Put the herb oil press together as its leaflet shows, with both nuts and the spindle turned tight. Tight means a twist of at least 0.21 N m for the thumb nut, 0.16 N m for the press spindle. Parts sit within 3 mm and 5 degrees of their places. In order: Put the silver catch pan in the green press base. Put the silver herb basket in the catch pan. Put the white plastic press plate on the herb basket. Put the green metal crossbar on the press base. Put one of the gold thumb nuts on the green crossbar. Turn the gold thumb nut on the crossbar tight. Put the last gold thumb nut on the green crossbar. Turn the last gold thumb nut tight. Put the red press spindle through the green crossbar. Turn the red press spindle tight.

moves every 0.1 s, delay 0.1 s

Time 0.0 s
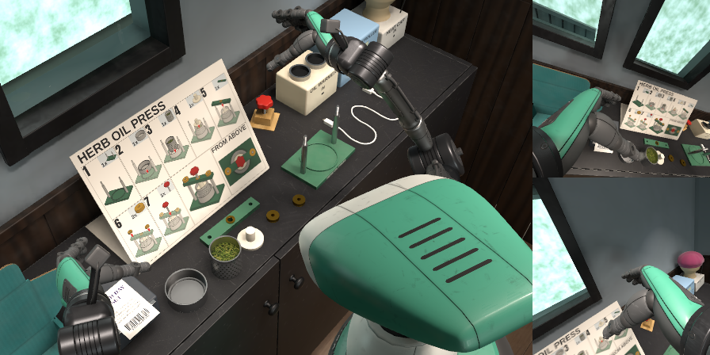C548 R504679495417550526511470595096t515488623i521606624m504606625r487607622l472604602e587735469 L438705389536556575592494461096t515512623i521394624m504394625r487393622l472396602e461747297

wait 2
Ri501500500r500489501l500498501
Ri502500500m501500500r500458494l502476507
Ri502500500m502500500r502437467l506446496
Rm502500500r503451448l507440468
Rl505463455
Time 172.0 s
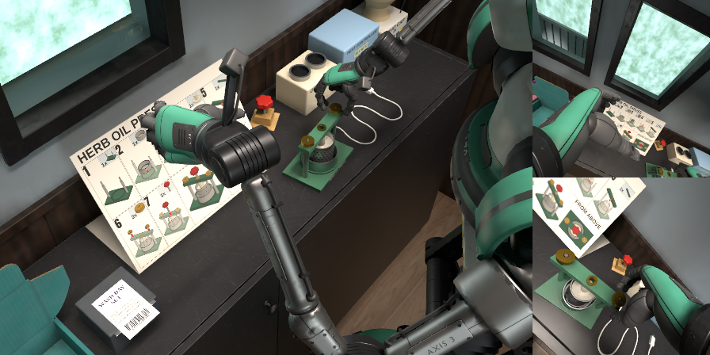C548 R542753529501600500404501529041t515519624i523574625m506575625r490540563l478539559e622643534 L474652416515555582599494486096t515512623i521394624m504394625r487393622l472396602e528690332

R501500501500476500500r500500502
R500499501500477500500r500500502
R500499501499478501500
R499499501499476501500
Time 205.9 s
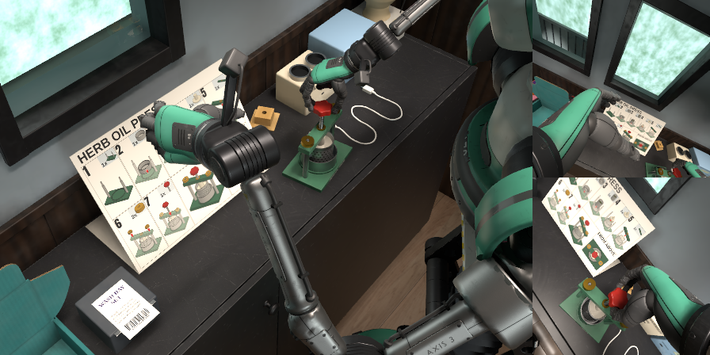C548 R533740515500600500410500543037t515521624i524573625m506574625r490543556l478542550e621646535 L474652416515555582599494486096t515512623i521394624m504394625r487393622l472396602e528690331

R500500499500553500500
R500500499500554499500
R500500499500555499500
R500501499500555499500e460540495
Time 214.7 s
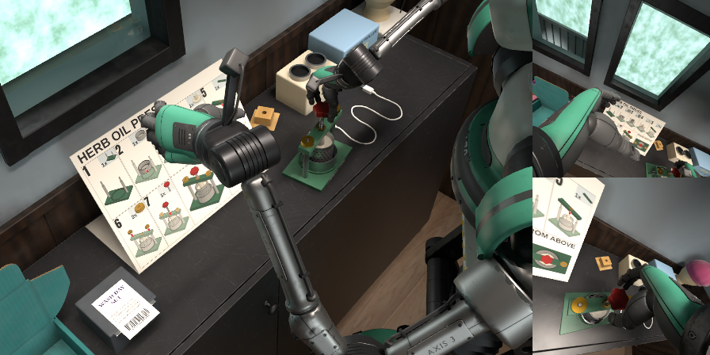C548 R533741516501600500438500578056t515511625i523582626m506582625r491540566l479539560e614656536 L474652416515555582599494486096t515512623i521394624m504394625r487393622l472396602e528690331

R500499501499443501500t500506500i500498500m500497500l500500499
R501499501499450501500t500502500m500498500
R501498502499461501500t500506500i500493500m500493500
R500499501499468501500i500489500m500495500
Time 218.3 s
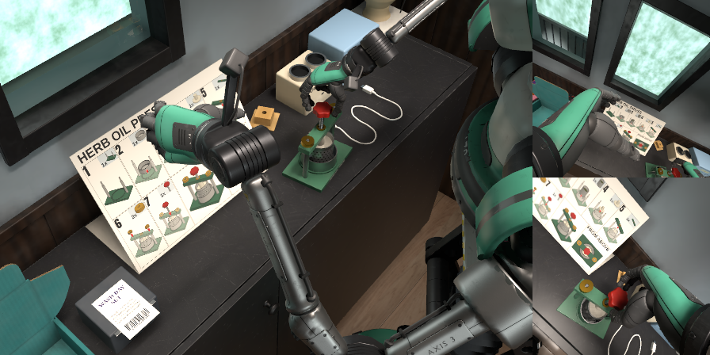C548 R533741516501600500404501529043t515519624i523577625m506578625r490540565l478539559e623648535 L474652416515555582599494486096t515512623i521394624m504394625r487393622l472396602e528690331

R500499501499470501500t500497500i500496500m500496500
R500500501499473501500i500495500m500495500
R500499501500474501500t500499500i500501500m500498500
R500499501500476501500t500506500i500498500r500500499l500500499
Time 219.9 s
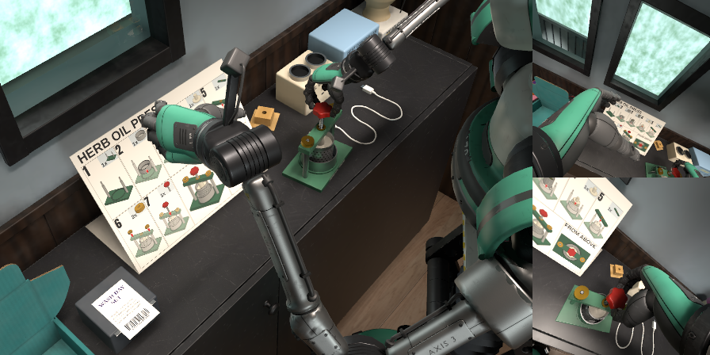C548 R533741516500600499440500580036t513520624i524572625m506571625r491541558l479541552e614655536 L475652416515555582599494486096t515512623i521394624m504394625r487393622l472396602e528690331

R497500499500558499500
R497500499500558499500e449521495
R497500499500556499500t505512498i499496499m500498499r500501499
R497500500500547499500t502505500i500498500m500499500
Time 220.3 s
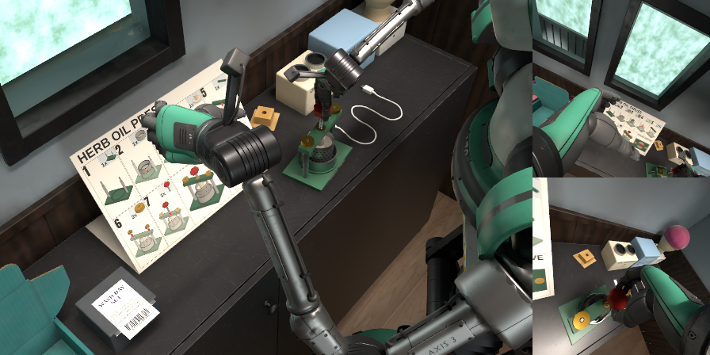C548 R533741516499600500515500599037t512520624i524572625m506571625r490542557l478542551e596664534 L475652416515556582599494486096t515512623i521394624m504394625r487393622l472396602e528690331

R497500500500535499500t500499500i501500500m501500500r500499500
R497499500499520499500i500501500m500501500r500499501
Rt501498500i500502500m500501500
R500500499t501498500i500503500m500501500
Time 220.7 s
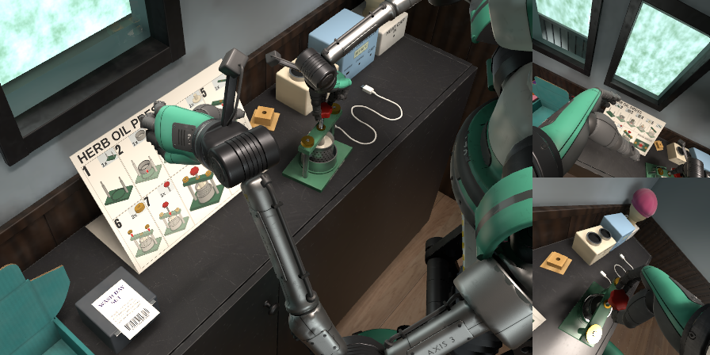C548 R532741517500600500547500588041t512518624i524573625m506574625r490541557l478542551e590667533 L474652416515556582599494486096t515512623i521394624m504394625r487393622l472396602e528690331

R501500499500500500500t501496500i500505500m500503500l500500501
Rt502494500i500508500m500508500r500499503l500499501
Rt502495500r500499506l501498505
Rt502497500r500500504l500499503
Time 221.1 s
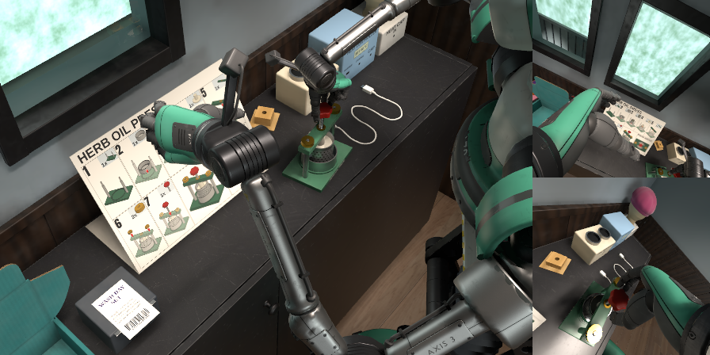C548 R532741516500600500547500588054t514513624i524581626m506581625r490540560l478540553e590667533 L474652416515555582599494486096t515512623i521394624m504394625r487393622l472396602e528690331

R500500500500499500500r500500503l500499502
R500500500500492500500r500500502l500500502
R501500500500482500500r500500502
R501500500500467500500r500500502
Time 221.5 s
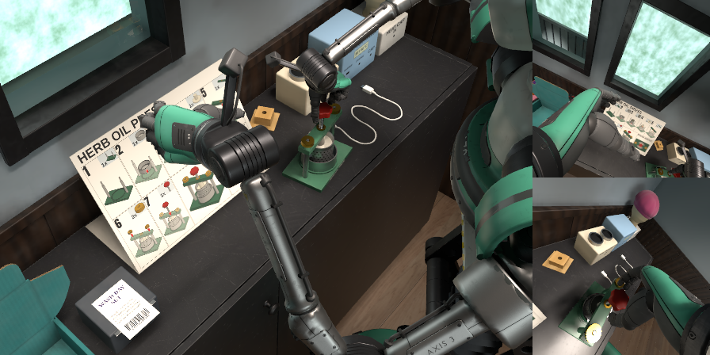C548 R532741516500600500536500593056t515511624i524582625m506582625r490540564l478540557e591666533 L474653416515555582599493486096t515512623i521394624m504394625r487393622l472396602e528690331

R501500500500453500500t500502500i500498500m500498500r500500502l501499503
R501500500500445500500t501504500m500499500
R502500500500443500500t500501500i500499500r500500501
R502499501500443501500t500505500i500494500m500494500l500500501
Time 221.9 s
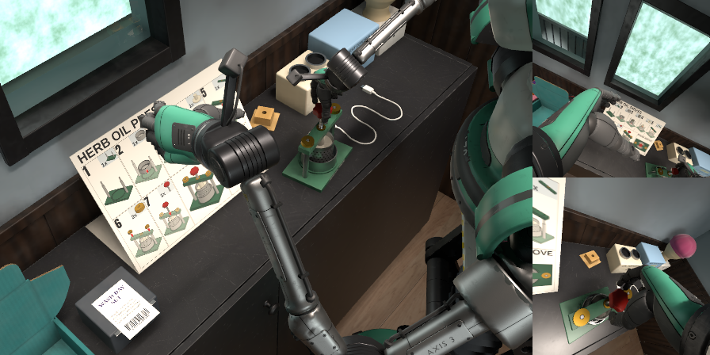C548 R532741516501600500466501594052t515514624i524581626m506581625r490540566l479539559e606660536 L474652416515555582599494486096t515512623i521394624m504394625r487393622l472396602e528690331

R501499501500444501500i500490500m500489500
R501499500500453501500t500504500i500495500m500495500
R500499500500467501500t500504500i500495500m500495500
R500499500500489501500t500504500i500499500
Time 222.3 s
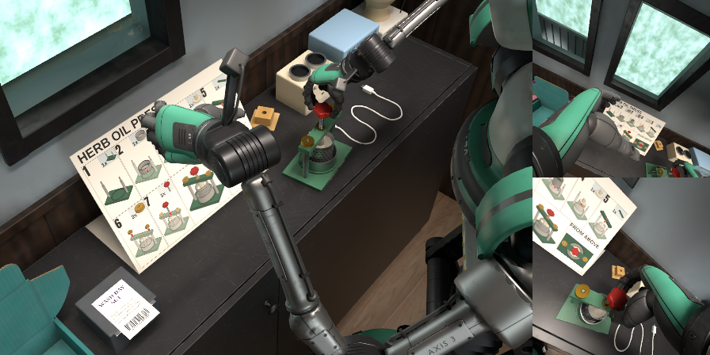C548 R533741516500600500416500554041t515518624i524574626m506573625r490540566l479539560e621651535 L474652416515555582599494486096t515512623i521394624m504394625r487393622l472396602e528690331

R499499500500510501500t500499500m501500500
R499500500500532500500t500504499i499497499m500498499l500500499
R499500499499547500500t501510499i499494499m500496499r500500497l500500498
R499500499499555500500t501514498i499494499m500494499l501500497
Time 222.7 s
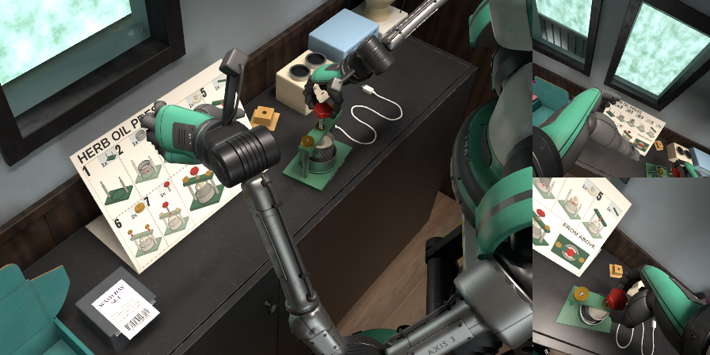C548 R533741516500600500440500580038t514519624i524572625m506572625r490540565l479539559e614656536 L474652416515555582599494486096t515512623i521394624m504394625r487393622l472396602e528690331

R499500499500557500500r500500497e450524498
R499500499500558499500t503514497i499492498m500493498r500500497l501501497
R499500500500557499500t503512498i499493499m500494498l500500498
R499500499500548499500t501505500i500497500m500498500r499500500l500499500
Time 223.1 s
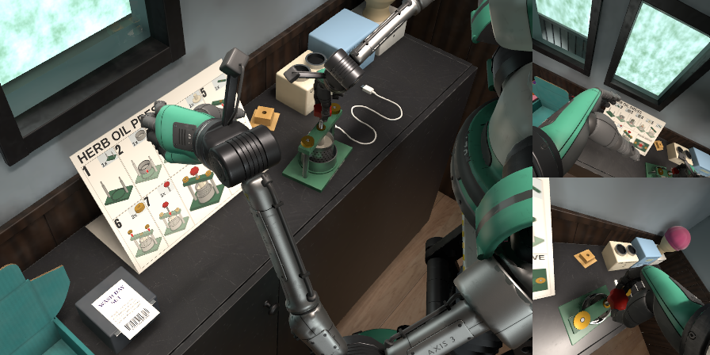C548 R533741516499600499515501599037t513520624i524571625m506571625r490540561l479539555e596664534 L474652416515556582599494486096t515512623i521394624m504394625r487393622l472396602e528690331

R499499499500534499500t500499500i500501500m500501500r500500502l500500502e476506494
R499499499500512499500i500502500m500501500l500500502
R499500500500490500500t501498500i500502500m500501500
R500500500500469500500t501498500i500502500m500502500
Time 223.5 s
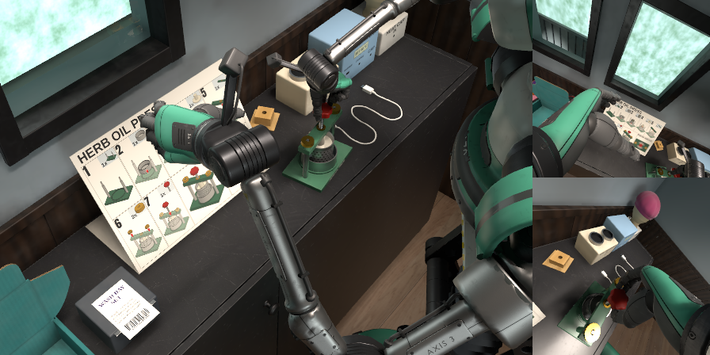C548 R532741516500600500536500593041t513518624i524574626m506574626r490540563l479539557e591665533 L474652416515555582599494486096t515512623i521394624m504394625r487393622l472396602e528690331

R501500500500454500500t500495500i500505500m500505500
R501500500500445500500t501493500i500508500m500509499r500500501l500500501
R501500500500443500500t501495500m500507500r500500502l500500502
R501499501500443501500i500503500m500503500
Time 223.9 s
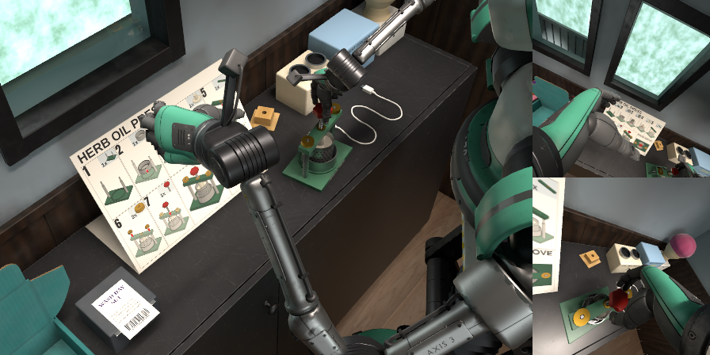C548 R532742516501600500466501594055t514512624i524581626m506582625r490540564l479539558e606659536 L474652416515555582599494486096t515512623i521394624m504394625r487393622l472396602e528690331

R501499501500443501500t501502500i500498500m500498500r500500502
R501499501500443501500t501506500m500498500
R502500500500444500500t501502500i500499500
R501499501500452501500t500505500i500495500m500494500
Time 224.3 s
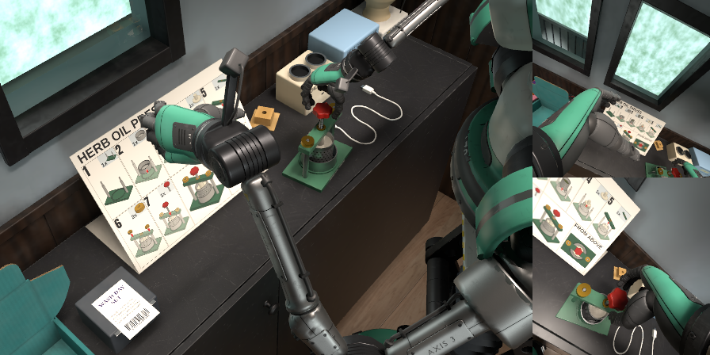C548 R533742516501600500409501541050t515515624i524580626m506581625r490540566l479539559e623650535 L474652416515555582599494486096t515512623i521394624m504394625r487393622l472396602e528690331

R500499502499463501500t500504500i500495500m500490500
R499499502499471501500t500504500i500495500m500495500
R499499501499473501500t500504500i500494500m500499500
R500499500500474500500t500504500m500501500
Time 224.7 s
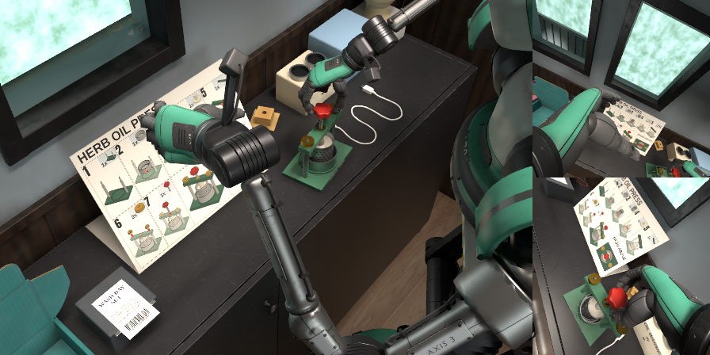C548 R533742516500600500400500495040t515519624i524574626m506574626r490540566l479539559e625646534 L474652416515555582599494486096t515512623i521394624m504394625r487393622l472396602e528690331

R500499501500476500500t500503499i499498499m500497499
R500500500500487501500t500507499i499495499m500495499r500501498l500501498
R500500500500505501500t501511498i499492498m500493498r500500497l501500497
R501500499500518500500t500509499i500494499m500496499l501501497
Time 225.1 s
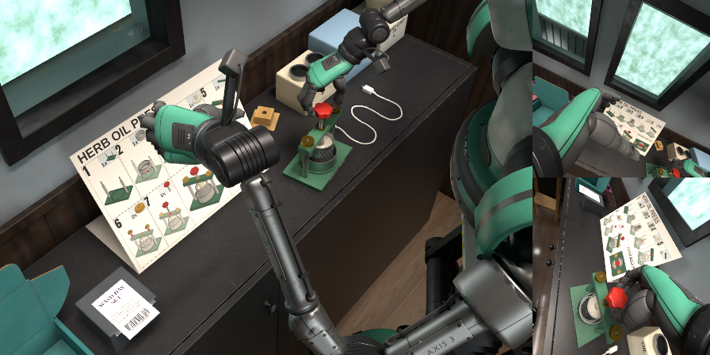C548 R533742516500600500402500479037t515521624i524574625m506572625r490540564l479539557e624645534 L474652416515555582599494486096t515512623i521394624m504394625r487393622l472396602e528690331

R501500499500524499500t501506499m500497499r500500497l501501498
R500500499500526500500t501507499r500500497l500500498
R500500499500528500500t502508499i499494499m500496499l500500498
R500500499500531500500t503511498m500495499r500500497l500500498
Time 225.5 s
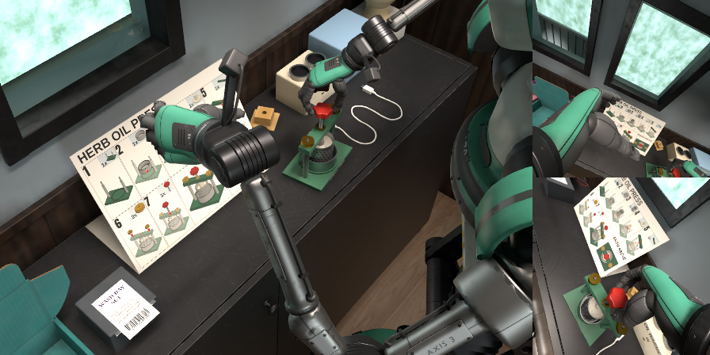C548 R533742516500600500401500514037t514521624i524573625m506572625r491540561l479540555e625647534 L474652416515555582599494486096t515512623i521394624m504394625r487393622l472396602e528690331

R500500499500541500500i499494499l500501498
R499500499500551500500t503513498i499492499m500493499r499501497l500501498
R499500499500557500500l500501498
R498500499500558500500
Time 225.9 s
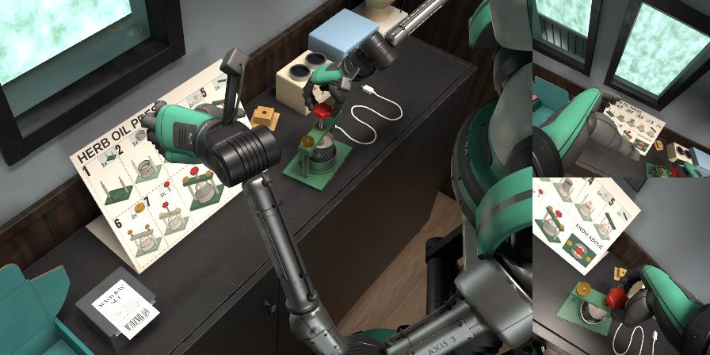C548 R533742516500600499431500572036t514520624i524572626m507571625r490541558l479541552e617654536 L475652416515556582599494486096t515512623i521394624m504394625r487393622l472396602e528690331

R498500499500558500500r500501499l500501499
R498500499500557499500e450526496
R498500499500557499500
R498500499500553499500t504509499i499496499m500497499
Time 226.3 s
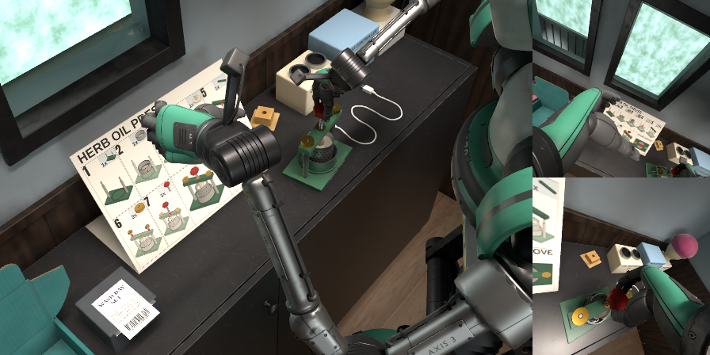C548 R533742516499600500504500600036t512520624i524571626m506571625r490541557l478542551e599664535 L475652416515556582599494486096t515512623i521394624m504394625r487393622l472396602e528690331

R498500499500542499500t501502500i500499500m500499500
R498500499500526499500t501499500i500501500m500501500e481506495
R498500499500503499500t501498500i500501500m500501500
R499500500499481499500t501498500i500502500m500501500
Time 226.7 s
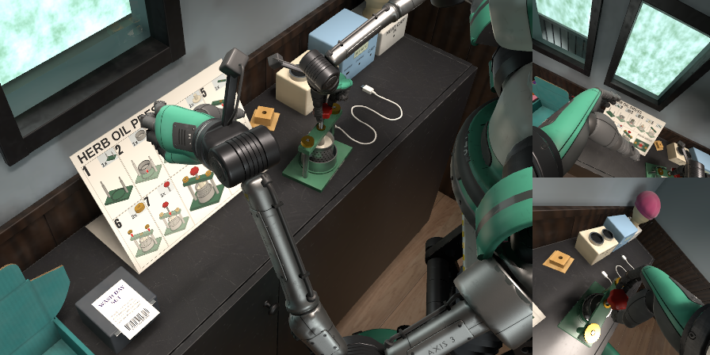C548 R532742516499600501540500592041t512518624i524573626m506573626r490541557l478542551e591667533 L474653416515556582599494486096t515512623i521394624m504394625r487393622l472396602e528690331

R501500500499462499500t501498500i500503500m500501500
R501500500500450500500t501494500i500507500m500507500r500499502l500499502
R502500499500444500500t502494500i500508500m500510499l500499503
R502499500500443500500m500507500r500499506l501498505
